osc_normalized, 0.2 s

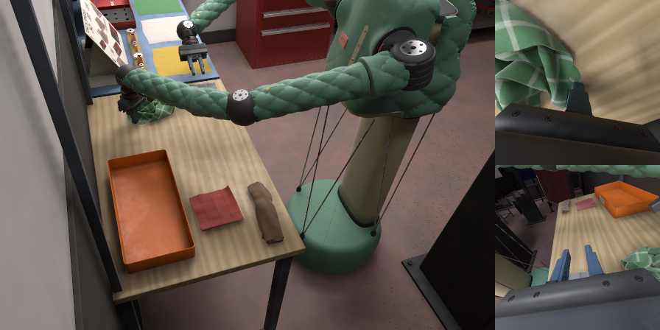R 649 -288 1006, 0 93 -36, 100 0 0, 28. L 929 -222 864, 0 -1 -100, 72 70 0, 0. Base. Camera 967 1176 2011, -25 -65 -72, -95 31 5

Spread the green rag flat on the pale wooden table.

[0.000, 0.000, 0.000, 0.000, 0.000, 0.000, 0.49, 0.029, 0.031, 0.004, 0.000, 0.000, 0.000, 1.00, 0.000, 0.000, 0.000]
